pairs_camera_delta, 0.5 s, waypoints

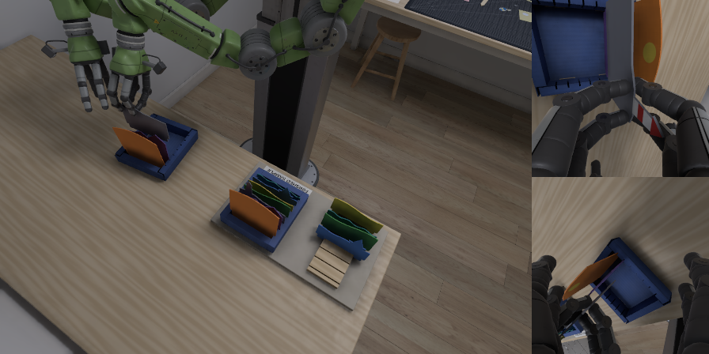R -428 -205 830, 7 87 48, -30 -44 85, 126, tips 19 -74 147, 18 74 147, -18 74 147, -18 -74 147. L -343 -180 818, -22 81 54, -34 45 -82, 0, tips 19 16 146, 18 3 140, -18 3 141, -18 17 147. Base. Camera 1574, 6 -56 -82

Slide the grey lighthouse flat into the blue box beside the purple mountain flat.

R: rotation rx=+0.1 ry=-0.1 rz=+0.0 thumb thumb_x=+0 thumb_y=+0 thumb_z=+0 index index_x=+0 index_y=+0 index_z=+0 middle middle_x=+0 middle_y=+0 middle_z=+0 ring ring_x=+0 ring_y=-1 ring_z=+0 | L: position x=-4 y=+33 z=+49 rotation rx=-0.7 ry=+0.3 rz=+0.3 grip=+1 thumb thumb_x=+0 thumb_y=-3 thumb_z=-1 index index_x=+0 index_y=+3 index_z=-2 middle middle_x=+0 middle_y=+2 middle_z=-1 ring ring_x=+0 ring_y=-3 ring_z=-1 | base forward=+0 left=+0 turn_left=+0.0
